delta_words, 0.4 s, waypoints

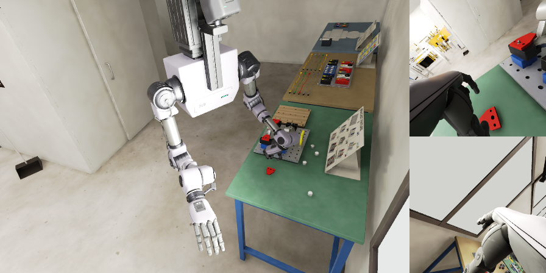R -73 747 423, 9 84 -54, 36 -53 -77, 96, tips 15 -12 123, 26 105 124, 5 106 125, -16 106 122, -40 102 103. L 289 1074 1129, -1 100 0, 90 1 -44, 38, tips 15 -10 116, 24 -83 117, 5 -43 74, -11 -40 66, -27 -38 59. Base. Camera 1152, -8 60 80, 99 13 0

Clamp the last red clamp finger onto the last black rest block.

R right 0 tipaway 0 L left 14 down 66 near 19 cw 2 open 1t500500500i500500500m500500500r500500500l500500500
